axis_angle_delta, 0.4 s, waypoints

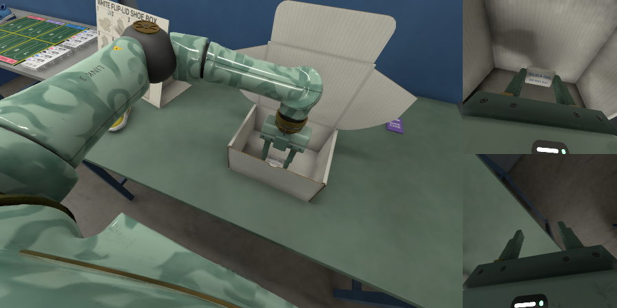R 540 -607 169, 16 -8 -98, -44 -90 0, 69. L 466 37 70, -17 0 -99, -2 -100 0, 54. Base. Head 25 55. Camera 156 30 502, 52 24 -82, 42 -91 0

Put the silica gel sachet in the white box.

right position: 0.0 0.0 0.0
left position: 0.0 0.0 -5.1; rotation: -0.37 -0.93 -0.09 0.3; gripper: 5.2
